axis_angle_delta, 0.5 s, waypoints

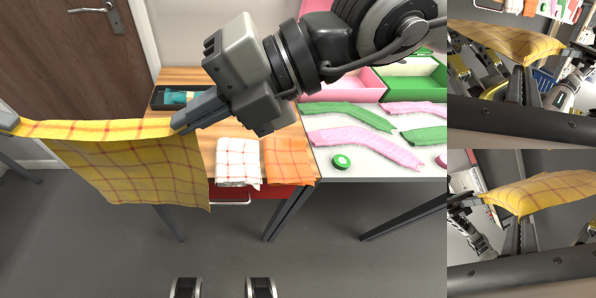R 293 49 1077, -1 83 -55, 1 -55 -83, 2. L 290 271 1077, 0 -83 -56, 1 -56 83, 2. Base. Head 0 52. Camera 115 0 1250, 62 0 -79, 0 -100 0

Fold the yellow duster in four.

right position: 0.2 0.0 -3.5; rotation: -0.33 -0.94 -0.11 0.1; gripper: 0.3
left position: 0.3 0.0 -3.5; rotation: 0.80 0.21 0.56 0.1; gripper: 0.3
